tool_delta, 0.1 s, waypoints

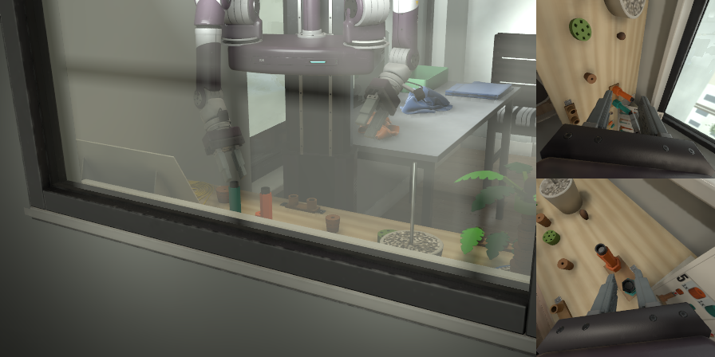R -105 599 1680, 30 78 -54, -88 0 -48, 32. L 235 491 1711, -51 67 -54, -46 -74 -49, 46. Base. Camera 766, -1 34 94, 100 3 0

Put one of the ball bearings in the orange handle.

R507501485500500500500 L500500499500500500500 B500499500
